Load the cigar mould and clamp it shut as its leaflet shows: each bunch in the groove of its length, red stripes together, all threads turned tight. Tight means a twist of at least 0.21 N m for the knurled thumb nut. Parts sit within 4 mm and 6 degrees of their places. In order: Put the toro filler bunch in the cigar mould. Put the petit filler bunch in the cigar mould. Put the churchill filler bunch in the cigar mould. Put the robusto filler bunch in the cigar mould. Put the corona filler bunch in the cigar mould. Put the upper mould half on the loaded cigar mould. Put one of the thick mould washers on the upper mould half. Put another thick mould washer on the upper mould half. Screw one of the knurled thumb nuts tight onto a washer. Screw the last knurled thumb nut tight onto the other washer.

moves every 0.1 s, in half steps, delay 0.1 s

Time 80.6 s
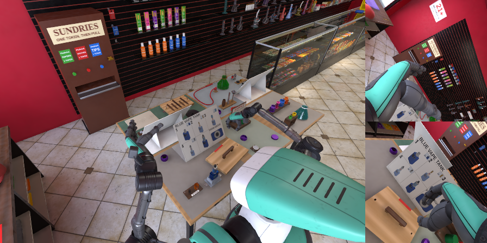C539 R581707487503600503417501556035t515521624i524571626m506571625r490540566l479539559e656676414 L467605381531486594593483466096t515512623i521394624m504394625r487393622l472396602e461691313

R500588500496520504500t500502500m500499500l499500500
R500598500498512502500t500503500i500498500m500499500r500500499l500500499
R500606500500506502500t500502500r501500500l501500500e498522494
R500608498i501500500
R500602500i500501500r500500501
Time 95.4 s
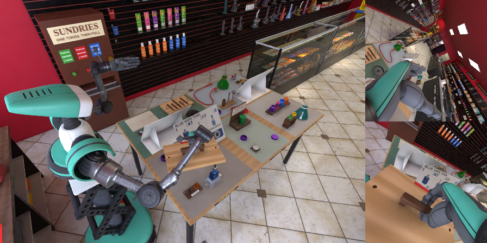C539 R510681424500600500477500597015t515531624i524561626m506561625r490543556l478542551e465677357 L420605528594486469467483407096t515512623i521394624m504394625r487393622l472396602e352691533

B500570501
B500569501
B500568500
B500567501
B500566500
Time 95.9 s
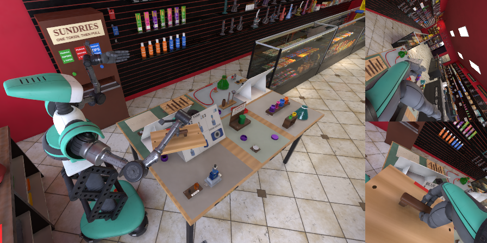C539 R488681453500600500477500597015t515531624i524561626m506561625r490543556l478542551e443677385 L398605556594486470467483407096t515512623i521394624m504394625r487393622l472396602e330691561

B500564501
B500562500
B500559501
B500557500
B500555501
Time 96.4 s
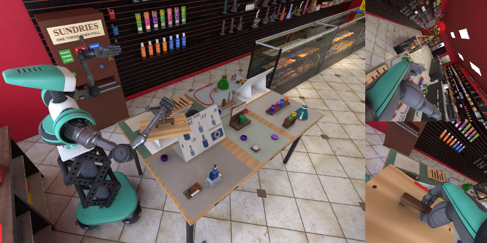C539 R467681478500600500477500597015t515531624i524561626m506561625r490543556l478542551e423677411 L378605581594486470467483407096t515512623i521394624m504394625r487393622l472396602e310691587

B500553500
B499550500
B500548500
B500545501
B500541501
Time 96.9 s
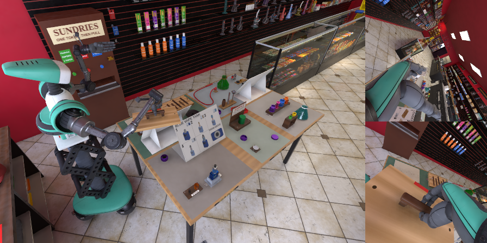C539 R451681499500600500477500597015t515531624i524561626m506561625r490543556l478542551e406677431 L361605602594486470468483407096t515512623i521394624m504394625r487393622l472396602e293691608

B500537500
Rt503521493i498487495 B500534500
B500531500
B500528500
B500524500
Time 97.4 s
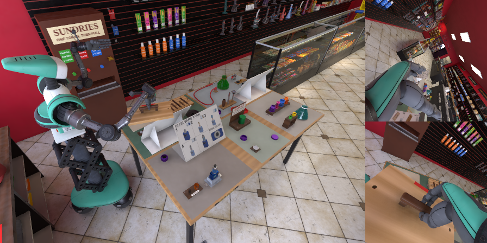C539 R439681514500600500476500597015t515531624i524561626m506561625r490543556l478542551e395677446 L349605617594486470468483407096t515512623i521394624m504394625r487393622l472396602e281691622

B500520500
B500516500
B500513500
B500509501
B500505500
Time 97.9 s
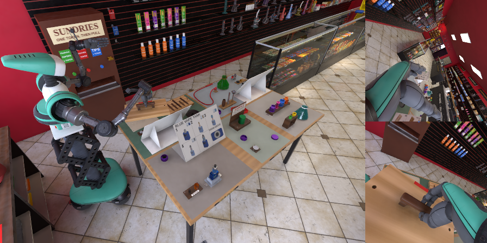C539 R433681522500600500476500597015t515531624i524560626m506561625r490543556l478542551e389677454 L343605625594486470468483407096t515512623i521394624m504394625r487393622l472396602e275691630

B500503499
B500504494
B500507488
B500511480
B500515473
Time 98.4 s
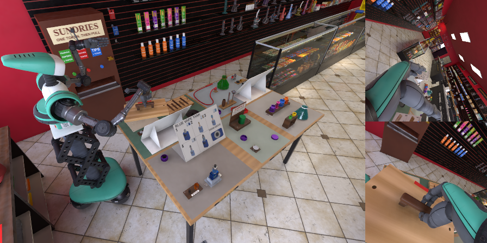C539 R432681521500600500478500598015t515531624i524560626m506561625r490543556l478542551e386677455 L343605625594486468466483407096t515512623i521394624m504394625r487393622l472396602e275691632

B501519466
B501523459
B501527452
B501531446
B502535440
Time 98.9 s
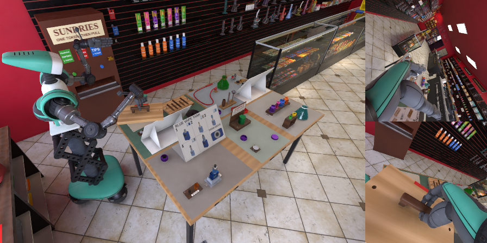C539 R424681511500600500491500600015t515531624i524560626m506561625r490543556l478542551e371677450 L350605625589486457455483413096t515512623i521394624m504394625r487393622l472396602e283691641

B502538435
B503540430
B503542426
B503545421
B503547418
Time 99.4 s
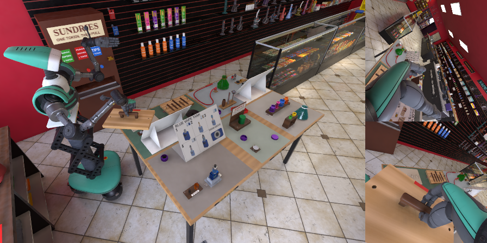C539 R407681495500600500514500599015t515531624i524560626m506561625r490543556l478542551e341677448 L362605623576486437436483426096t515512623i521394624m504394625r487393622l472396602e301691654

B504548415
B504549413
B504551411
B504551411
B505551410
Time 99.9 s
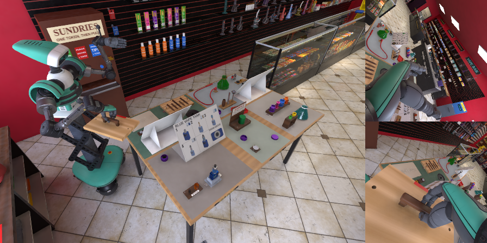C539 R381681480500600500543500590015t515531624i524560626m506561625r490543556l478542551e304677455 L376605616554486417416483448096t515512623i521394624m504394625r487393622l472396602e327691664

B504551410
B504551411
B504550413
B504549415
B503547418
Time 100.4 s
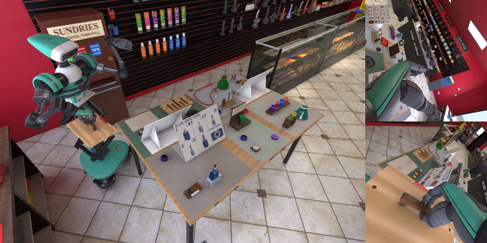C539 R354681474500600500567500574015t515531624i524560626m506561625r490543556l478542551e270677475 L388605606528486405405483474096t515512623i521394624m504394625r487393622l472396602e357691665

B503545421
B503543424
B503540429
B503538434
B502535439
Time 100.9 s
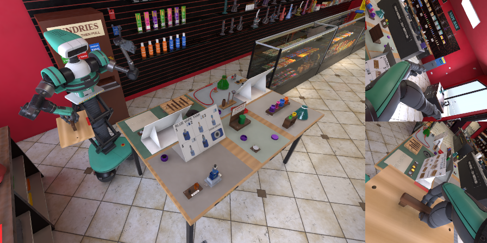C539 R323681476500600500586500550015t515531624i524560626m506561625r490543556l478542551e246677499 L396605592498486401402483504096t515512623i521394624m504394625r487393622l472396602e382691659

B501532445
B501528451
B501524458
B501520464
B501516471
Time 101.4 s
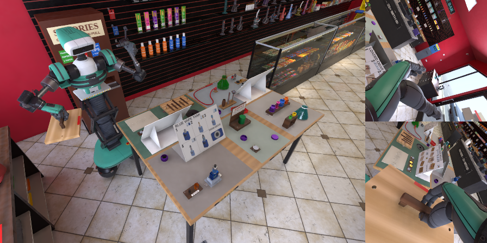C539 R306681483500600500594500533015t515531624i524560626m506561625r490543556l478542551e234677520 L399605583479486403404483523096t515512623i521394624m504394625r487393622l472396602e398691650

B500512478
B500508486
hold
hold
hold
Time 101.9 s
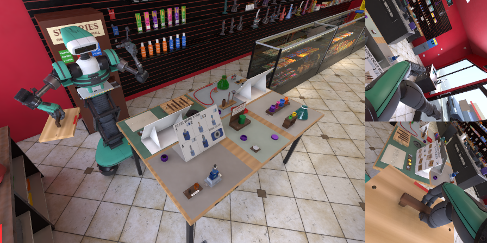C539 R300681485500600500596500526015t515531624i524560626m506561625r490543556l478542551e231677528 L400605579473486405406483530096t515512623i521394624m504394625r487393622l472396602e403691646

hold
hold
hold
B500501500
B500504500
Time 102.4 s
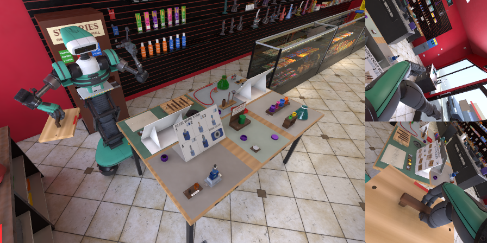C539 R299681485500600500596500526015t515531624i524560626m506561625r490543556l478542551e231677528 L400605578473486405406483529096t515512623i521394624m504394625r487393622l472396602e403691646

B500509499
B500514499
B499520499
B499525500
B499531499
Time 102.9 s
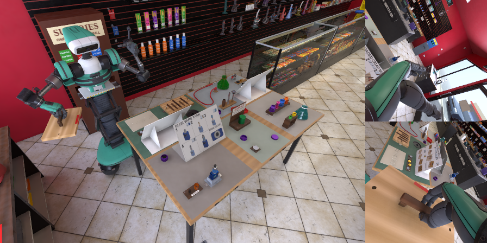C539 R303681488500600500596500526015t515531624i524560626m506561625r490543556l478542551e234677531 L403605581472486405406483530096t515512623i521394624m504394625r487393622l472396602e407691650

B500536499
Rt504522493 B499540498
B499544498
B499549498
B499553498
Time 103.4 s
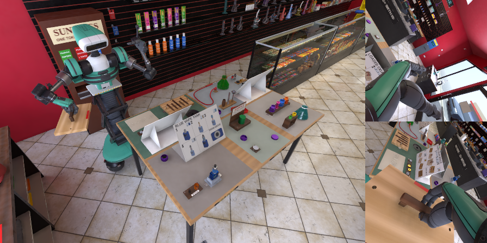C539 R316681501500600500597500526015t515531625i524560626m506561625r490543556l478542551e248677544 L417605593472486405406483530096t515512623i521394624m504394625r487393622l472396602e421691662

B499556498
B499559498
B499562498
B498564498
B498566498
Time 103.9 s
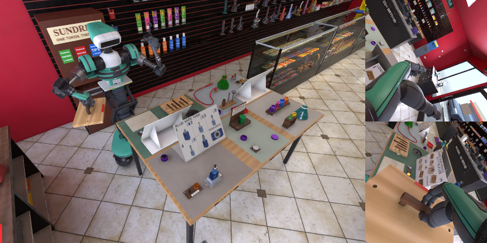C539 R337681520500600500597500525015t516531625i524560626m506561625r490543556l478542551e269677563 L439605612471486405406483531096t515512623i521394624m504394625r487393622l472396602e443691680

B498567497
B499568497
B499568497
B499568498
B498567498
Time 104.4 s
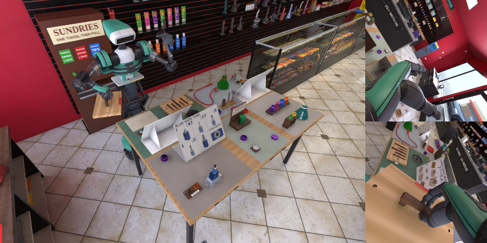C539 R362681543500600500597500524015t516531625i524560626m506561625r490543556l478542551e294677586 L464605633470486405407483532096t515512623i521394624m504394625r487393622l472396602e470691701

B498567498
B499565497
B499563497
B499560498
B499558498
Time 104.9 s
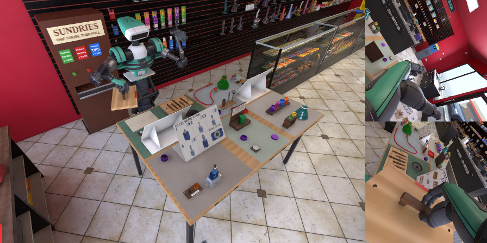C539 R387681564500600500597500523015t516531625i524560626m506561625r490543556l478542551e319677609 L490605654470486406407483533096t515512623i521394624m504394625r487393622l472396602e495691722

B499555498
B498551498
B499547498
B499543498
B499539499
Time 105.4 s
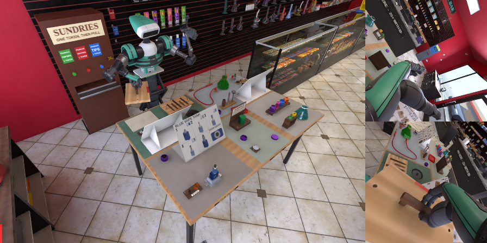C539 R407681582500600500597500523015t516531625i524560626m506561625r490543556l478542551e339677627 L511605671469486406407483533096t515512623i521394624m504394625r487393622l472396602e517691739

B499534499
Rt502522492i498488496m499492497 B500528499
B500523499
B499518500
B499513499
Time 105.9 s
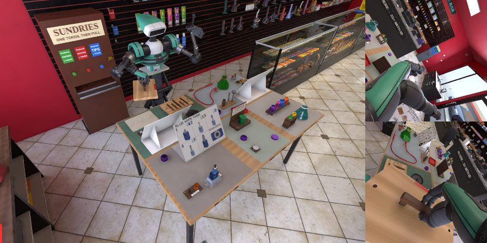C539 R419681592500600500597500522015t515531625i524561626m505561625r490543556l478542551e352677637 L524605681469486406407483534096t515512623i521394624m504394625r487393622l472396602e529691749

B500506500
hold
hold
hold
hold
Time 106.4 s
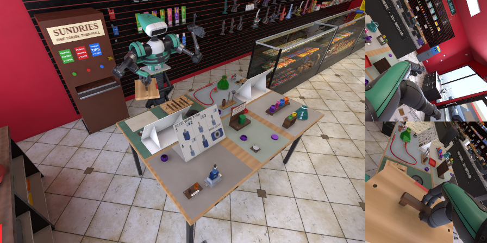C539 R422681594500600500597500522015t515531625i524561626m505561625r490543556l478542551e355677639 L526605683469486406407483534096t515512623i521394624m504394625r487393622l472396602e532691751

hold
R505496508500496500500
R509500511500492500500
R517508519500486500500
R524512526500480500500
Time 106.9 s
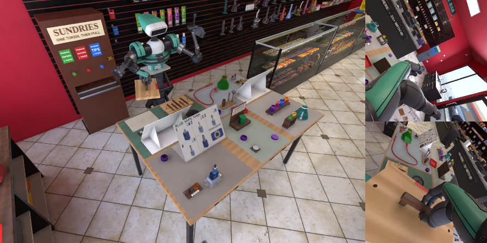C539 R422681595500600500597500524015t515531625i524561626m505561625r490543556l478542551e355678639 L526605683469486406407483534096t515512623i521394624m504394625r487393622l472396602e532691751

R533520536500472500500
R541524545500464500500e518510497
R550532556502458500500e520506495
R556534560502452500500
R562538565502448498500e541512493
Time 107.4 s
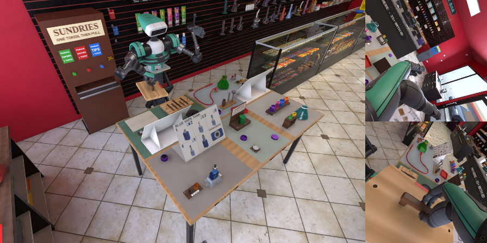C539 R431688604500600500587500549015t515531625i524561626m505561625r490543556l478542551e359680638 L526605683469486406407483534096t515512623i521394624m504394625r487393622l472396602e532691751

R563540567502446498500e545510493
R561540567502448500500e543504493
R561540567500448500500e553504492
R561538567500448500500t502521492i498487495e557500492
R563538567502446500500e563496494
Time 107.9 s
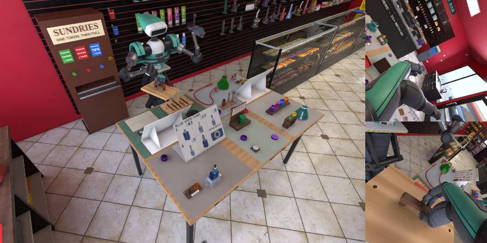C539 R447700620499600501555499583015t515531625i524561626m505561625r490543556l478542551e371683636 L526605683469486406407483533096t515512623i521394624m504394625r487393622l472396602e532691751

R561538567502446500500e565490495
R561540567502446498500e568488497
R561540567502448498500e574490501
R563540567502448500500e582490508
R563540567500448500500e587486512
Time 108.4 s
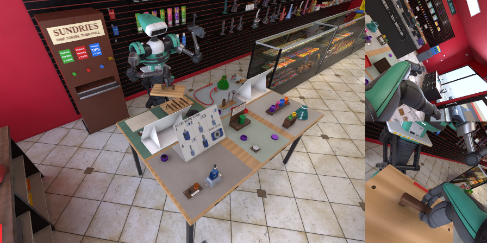C539 R462710635499600502515498599015t515531624i524560626m505561625r490543556l478542551e388681635 L526605683469486406407483533096t515512623i521394624m504394625r487393622l472396602e532691751

R561540567500448500500e589480518
R559538566500448500500e590484526
R558540564500450500500e592480533
R554544558500454500500e585488540
R547546549500460498500e575486539
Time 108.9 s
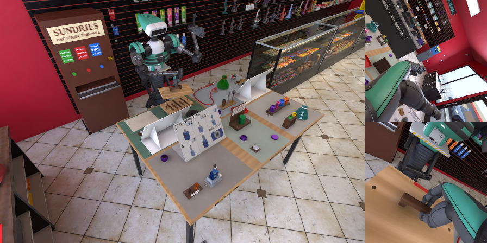C539 R480723654497600502465497594015t514531624i524560626m505561625r490543556l478542551e412677641 L526605683469486406407483533096t515512623i521394624m504394625r487393622l472396602e532691751

R537548541500468498500e561498540
R528550530500476500500e549510540
R519546521500482500500e536518535
R511544515498488500500t503521493m501491496e524518526
R506534506e513512515
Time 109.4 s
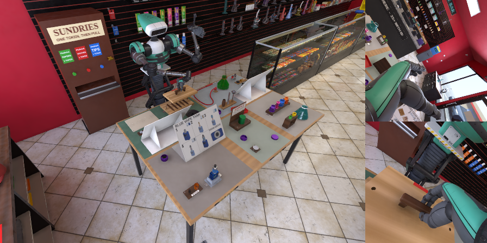C539 R489737663496600501441496581015t514531624i524560626m505561625r490543556l478542551e428678651 L526605683469486406407483533096t515512623i521394624m504394625r487393622l472396602e532691751

R500528502e505510508
R498518502500500498500e502508502
R500510502e500504502
R500502500e502502500
hold
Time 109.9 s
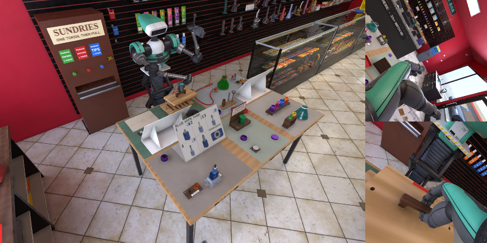C539 R490745664497600501439497579015t514531624i524560625m507561625r490543556l478542551e430681654 L526605683469486406407483534096t515512623i521394624m504394625r487393622l472396602e532691751

hold
hold
hold
R498494500
hold
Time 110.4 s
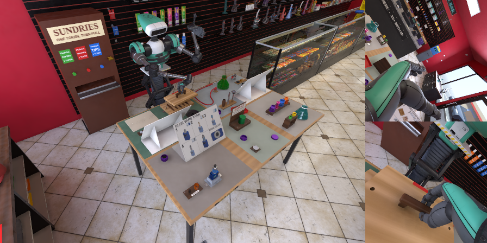C539 R490745663497600501439497579015t514531624i524560625m507561625r490543556l478542551e430681654 L526605683469486406407483534096t515512623i521394624m504394625r487393622l472396602e532691751

Rt504521493m499490496
hold
hold
R496496498
R492496493
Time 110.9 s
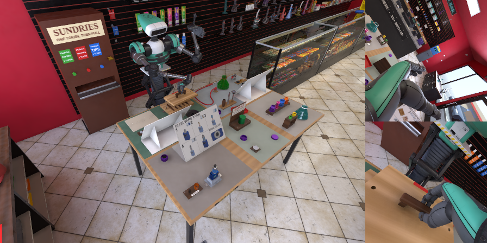C539 R490745663497600501439497579015t515531625i524560625m506561625r490543556l478542551e429681654 L526605683469486406407483534096t515512623i521394624m504394625r487393622l472396602e532691751

R487498487500502500500
R483498481500504502500
R478502474500504502500
R476502470502504500500
R474504470502504500500
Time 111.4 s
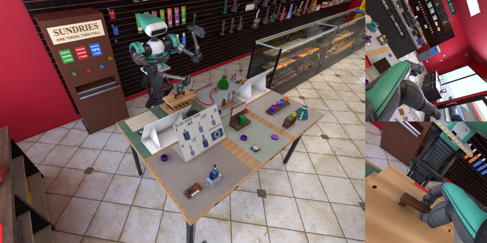C539 R486746659496600501441497581015t516531625i524560625m506560625r490543556l478542551e426682651 L526605683469486406407483534096t515512623i521394624m504394625r487393622l472396602e532691751

R476502470500504502500
R480502476
R485502483500502500500
R491502489500502500500
hold
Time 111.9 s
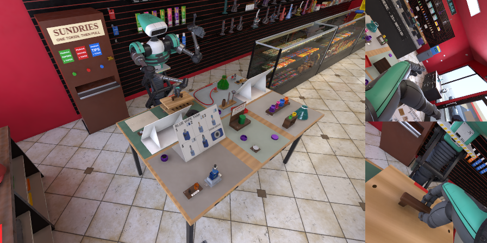C539 R481748653496600502443496582015t516531625i524560625m506560625r490543556l478542551e422683648 L526605683469486406407483534096t515512623i521394624m504394625r487393622l472396602e532691751

R498496500
hold
hold
hold
hold
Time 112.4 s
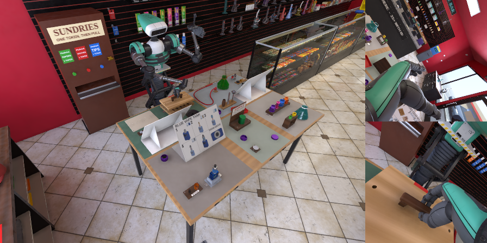C539 R480749652496600502444496583015t516531625i524560625m506560625r490543556l478542551e421683648 L526605683469486406407483534096t515512623i521394624m504394625r487393622l472396602e532691751

R500494500500498500500
hold
R500496502500496500500
R500496502498496500500
R500494502498496500500
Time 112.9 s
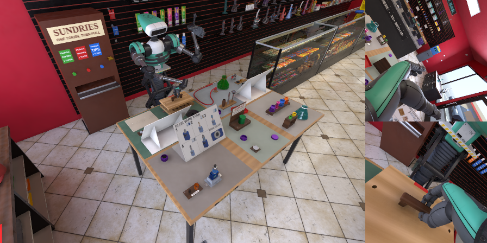C539 R480749652496600502442496582015t516531625i524560625m506560625r490543556l478542551e421683648 L526605683469486406407483534096t515512623i521394624m504394625r487393622l472396602e532691751

R500494500500496500500t501522492i498489496m499491495
R500494502500496502500
R500494502500496502500e508492503
Re504492500
hold
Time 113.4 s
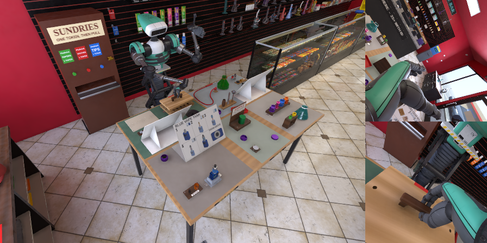C539 R480749652495600501440496580015t515531625i524560625m506561625r490543556l478542551e423683649 L526605683469486406407483534096t515512623i521394624m504394625r487393622l472396602e532691751

hold
hold
R500496500498502500500
R500498500498504502500
R500500500
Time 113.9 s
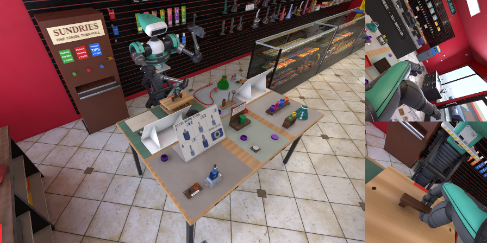C539 R480749652495600501440496580015t514531624i524560625m506561625r490543556l478542551e423682649 L526605683469486406407483534096t515512623i521394624m504394625r487393622l472396602e532691751

R498500500500504502500
R500502500
R500506500
R500508502
R498506502
